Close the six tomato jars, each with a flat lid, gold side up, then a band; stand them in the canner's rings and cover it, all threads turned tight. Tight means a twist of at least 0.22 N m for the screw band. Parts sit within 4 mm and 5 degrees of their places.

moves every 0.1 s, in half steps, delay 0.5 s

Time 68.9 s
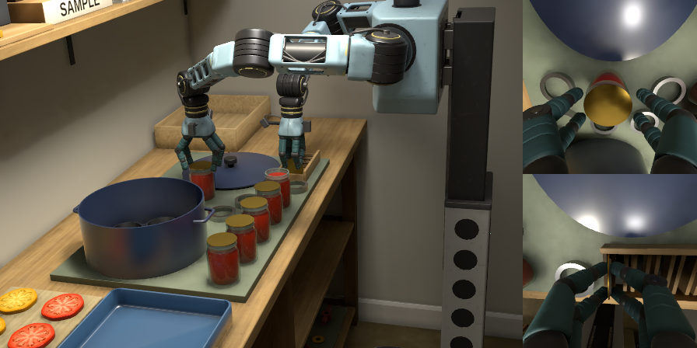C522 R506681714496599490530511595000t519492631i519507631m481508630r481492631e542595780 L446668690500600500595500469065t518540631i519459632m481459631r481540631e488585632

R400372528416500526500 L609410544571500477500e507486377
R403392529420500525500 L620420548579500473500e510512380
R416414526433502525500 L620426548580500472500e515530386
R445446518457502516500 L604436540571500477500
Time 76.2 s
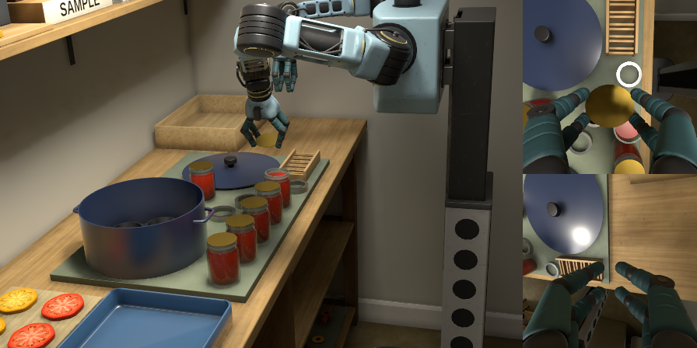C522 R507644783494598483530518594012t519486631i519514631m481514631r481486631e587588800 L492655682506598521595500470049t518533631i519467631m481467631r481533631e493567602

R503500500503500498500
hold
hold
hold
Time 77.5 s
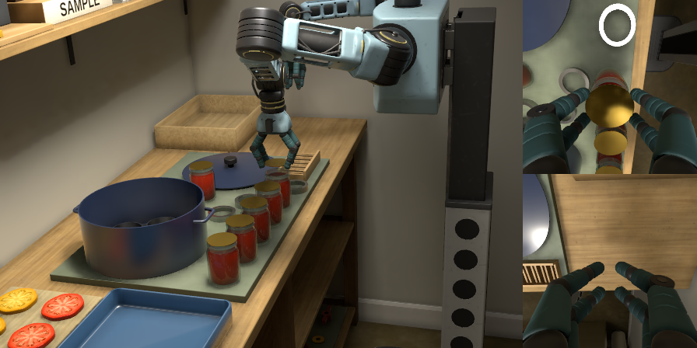C522 R513647798500600500531500595012t519486631i519514631m481514631r481486631e590589800 L495666670501600501595499470049t518533631i519467631m481467631r481533631e490574603

hold
Lt500499500i500502500m500502500r500499500
Lt500501500i500499500m500501500r500501500
Lt500502500i500498500m500498500r500502500
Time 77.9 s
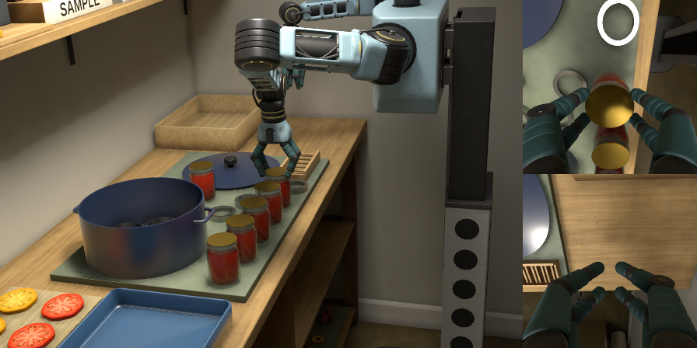C522 R513647798500600500531500595012t519486631i519514631m481514631r481486631e590588800 L495669670501600501595499470049t518533631i519467631m481467631r481533631e490575603

Lt500504500i500496500m500496500r500504500
R502498499 Lt500508500i500493500m500492500r500507500
Lt500506500m500492500r500506500
Lm500496500
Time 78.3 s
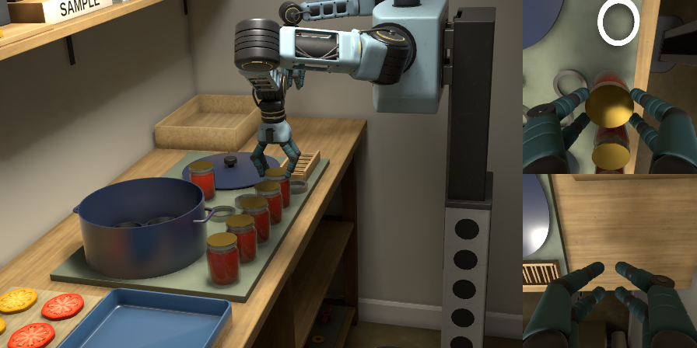C522 R513647798500600500531500595012t519486631i519514631m481514631r481486631e590588800 L495669670501600501595499470050t518533631i519467631m481466631r481533631e490575603

Lm500499500
L498482497m500501500
L495452497500498500500
L468430495500492500500
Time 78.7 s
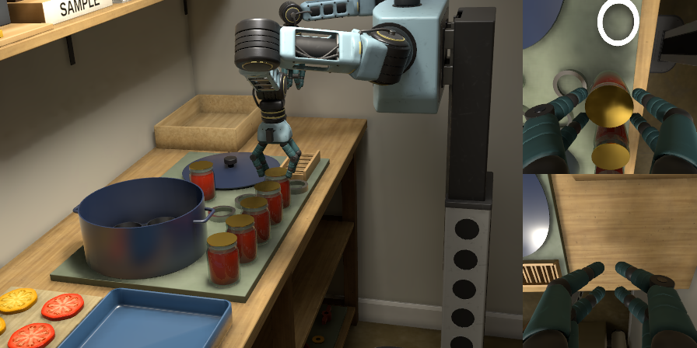C522 R513647798500600500531500595012t519486631i519514631m481514631r481486631e590588800 L495669670501600501595499470059t518538631i519463631m481461631r481538631e490575603

L427430492500480500500
L386448488500470500500e509486485
L358472488498464501500
L344490486498460501500
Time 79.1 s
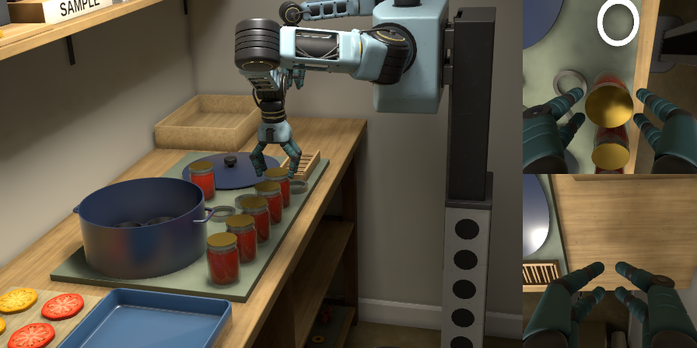C522 R513647798500600500531500595012t519486631i519514631m481514631r481486631e590588800 L495666670501600501595499470064t518540631i519460631m481459631r481540631e490574602

L339500487498460501500
L338502486498458501500
L340504484498460504500e479532557
L352504484498462504500e481532563
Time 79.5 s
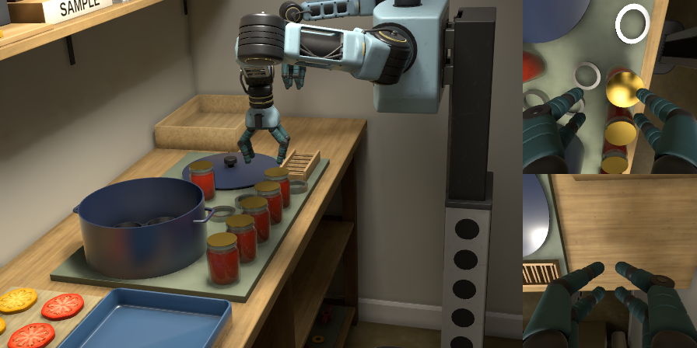C522 R513646798500600500531500595012t519486631i519514631m481514631r481486631e589588800 L483657669501600501598499481064t518540631i519460631m481459631r481540631e492572599

L375502487498468504500e484530566
L413502490498478504500
L452500494
L482500496500494503500
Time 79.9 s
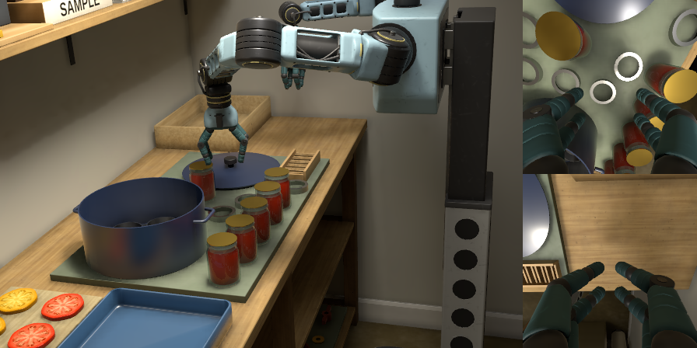C522 R513647798500600500531500595012t519486631i519514631m481514631r481486631e590588800 L456657668502600501600498504065t518540631i519460631m481459631r481540631e489576605

hold
hold
hold
hold
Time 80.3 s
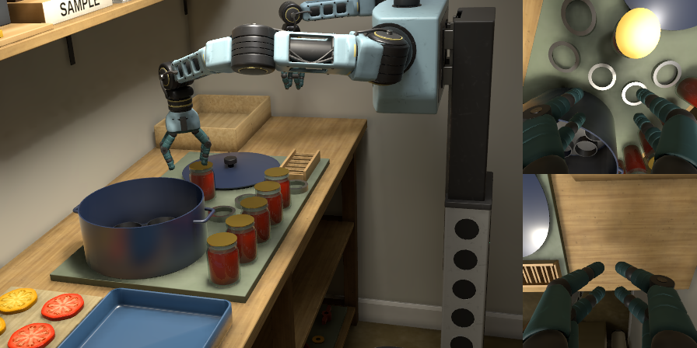C522 R513647798500600500531500595012t519486631i519514631m481514631r481486631e590588800 L437657666501600500598499521065t518540631i519459631m481459631r481540631e487580613

hold
L500532500t500502500i500498500m500499500r500502500
L501566502501500502500
L501604502
